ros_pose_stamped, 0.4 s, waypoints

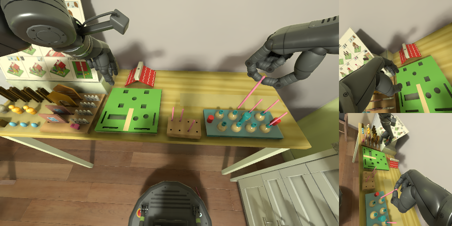R 382 -191 1050, 8 9 -99, 63 76 12, 0, tips 17 37 106, 19 53 108, 6 43 68, -10 41 61, -22 40 54. L 479 196 983, 0 0 -100, -98 -21 0, 32, tips 15 -23 124, 24 -70 125, 7 -70 125, -10 -40 66, -21 -39 59. Base. Camera 165 2 1235, 57 2 -82, 2 -100 0
right_pose: {position: {x: 0.3818, y: -0.1906, z: 1.0505}, orientation: {x: 0.339, y: 0.939, z: 0.056, w: 0.022}}
right_gripper: {position: 0.0000}
right_thumb: {thumb_x: 0.0173, thumb_y: 0.0370, thumb_z: 0.1061}
right_index: {index_x: 0.0189, index_y: 0.0530, index_z: 0.1078}
right_middle: {middle_x: 0.0064, middle_y: 0.0434, middle_z: 0.0681}
right_ring: {ring_x: -0.0100, ring_y: 0.0408, ring_z: 0.0606}
right_little: {little_x: -0.0218, little_y: 0.0403, little_z: 0.0545}
left_pose: {position: {x: 0.4789, y: 0.1955, z: 0.9832}, orientation: {x: 0.778, y: -0.628, z: 0.000, w: 0.001}}
left_gripper: {position: 0.0316}
left_thumb: {thumb_x: 0.0150, thumb_y: -0.0234, thumb_z: 0.1242}
left_index: {index_x: 0.0239, index_y: -0.0700, index_z: 0.1254}
left_middle: {middle_x: 0.0066, middle_y: -0.0700, middle_z: 0.1254}
left_ring: {ring_x: -0.0102, ring_y: -0.0402, ring_z: 0.0658}
left_little: {little_x: -0.0212, little_y: -0.0392, little_z: 0.0594}
base: {forward: 0.0000, left: 0.0000, turn_left: 0.000}

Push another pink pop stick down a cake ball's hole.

right_pose: {position: {x: 0.3941, y: -0.2904, z: 1.0305}, orientation: {x: 0.338, y: 0.938, z: 0.071, w: 0.031}}
right_gripper: {position: 0.0001}
right_thumb: {thumb_x: 0.0180, thumb_y: 0.0390, thumb_z: 0.1048}
right_index: {index_x: 0.0194, index_y: 0.0508, index_z: 0.1064}
right_middle: {middle_x: 0.0063, middle_y: 0.0434, middle_z: 0.0683}
right_ring: {ring_x: -0.0101, ring_y: 0.0406, ring_z: 0.0607}
right_little: {little_x: -0.0210, little_y: 0.0403, little_z: 0.0547}
left_pose: {position: {x: 0.4793, y: 0.1956, z: 0.9830}, orientation: {x: 0.776, y: -0.631, z: 0.000, w: -0.001}}
left_gripper: {position: 0.0317}
left_thumb: {thumb_x: 0.0148, thumb_y: -0.0235, thumb_z: 0.1242}
left_index: {index_x: 0.0239, index_y: -0.0705, index_z: 0.1254}
left_middle: {middle_x: 0.0065, middle_y: -0.0702, middle_z: 0.1254}
left_ring: {ring_x: -0.0103, ring_y: -0.0408, ring_z: 0.0650}
left_little: {little_x: -0.0211, little_y: -0.0394, little_z: 0.0593}
base: {forward: 0.0003, left: 0.0008, turn_left: 0.000}
